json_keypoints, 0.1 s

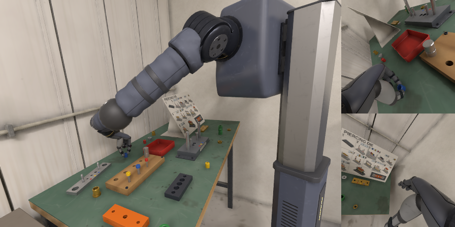R 378 -448 1212, 0 0 -100, 100 0 0, 96, tips 15 -12 123, 21 106 124, 4 106 125, -13 107 122, -28 104 102. L 540 322 844, 0 0 -100, -25 97 0, 4, tips 15 -32 124, 16 -58 126, 6 -44 68, -9 -40 60, -21 -40 55. Base. Camera -240 598 1206, 78 -59 -21, -62 -78 -8
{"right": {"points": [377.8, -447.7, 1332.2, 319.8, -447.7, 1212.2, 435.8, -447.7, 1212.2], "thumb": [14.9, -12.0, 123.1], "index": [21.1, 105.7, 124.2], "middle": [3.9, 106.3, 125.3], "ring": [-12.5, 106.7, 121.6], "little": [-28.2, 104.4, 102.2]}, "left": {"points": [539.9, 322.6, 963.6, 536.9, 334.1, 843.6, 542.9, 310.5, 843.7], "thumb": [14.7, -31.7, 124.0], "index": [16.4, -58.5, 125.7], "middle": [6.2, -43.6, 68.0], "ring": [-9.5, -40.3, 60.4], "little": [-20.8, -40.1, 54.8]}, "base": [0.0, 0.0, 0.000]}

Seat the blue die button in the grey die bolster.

{"right": {"points": [377.8, -447.8, 1332.1, 319.8, -447.8, 1212.2, 435.8, -447.8, 1212.1]}, "left": {"points": [540.0, 322.6, 968.5, 537.5, 331.9, 848.5, 542.5, 312.6, 848.5], "thumb": [17.1, -47.7, 119.0], "index": [18.8, -42.5, 119.1], "middle": [6.2, -43.6, 65.9], "ring": [-9.5, -40.3, 57.4], "little": [-20.7, -40.2, 53.2]}, "base": [-0.2, 0.0, 0.000]}
